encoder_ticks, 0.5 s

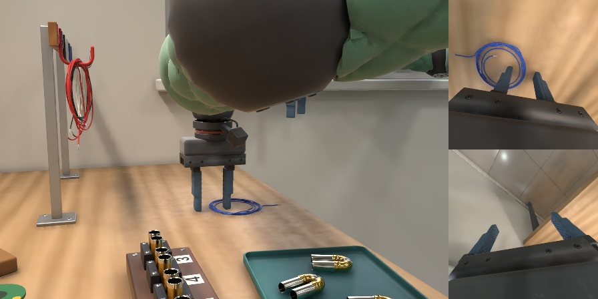R joints 61 60 -61 114 -102 98 -130, 697 -345 152, 0 0 -100, 0 100 0, 110. L joints 72 32 -88 99 73 -85 16, 757 55 12, 0 0 -100, 78 62 0, 44. Torso joints 677. Camera 448 778 244, 36 -92 -17, -93 -37 1
2746,2735,1350,3349,892,3167,564,110,2869,2418,1045,3179,2882,1086,2232,44,677

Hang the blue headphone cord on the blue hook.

2746,2735,1350,3349,892,3167,564,110,2868,2419,1046,3180,2882,1089,2226,1,677
